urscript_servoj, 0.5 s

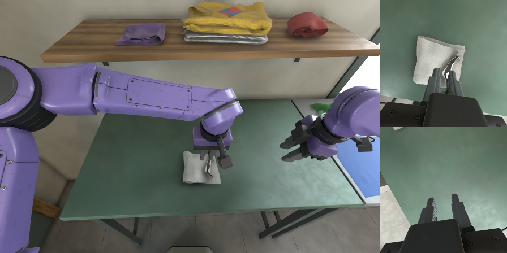R joints 150 87 48 133 -45 -103 -4, 396 -282 112, 20 18 -96, 97 -14 18, 30. L joints 123 8 71 100 89 90 -122, 407 -50 80, 9 6 -99, 3 -100 -5, 16. Torso joints 604. Base. Head 0 48. Camera 129 0 518, 67 0 -74, 0 -100 0
servoj([2.6194, 1.5133, 0.8303, 2.3139, -0.7806, -1.8005, -0.0782]) # right
rq_move(174) # right
servoj([2.1436, 0.1323, 1.2476, 1.7423, 1.5518, 1.5783, -2.1249]) # left
rq_move(212) # left
set_torso([0.604])
set_base([0.000, 0.000, 0.0000])
set_head([-0.0004, 0.8366])

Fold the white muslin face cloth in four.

servoj([2.6192, 1.5171, 0.8299, 2.3140, -0.7814, -1.8023, -0.0796]) # right
servoj([2.1038, 0.2782, 1.2096, 1.8469, 1.5701, 1.5063, -2.1467]) # left
set_base([0.000, 0.000, 0.0002])
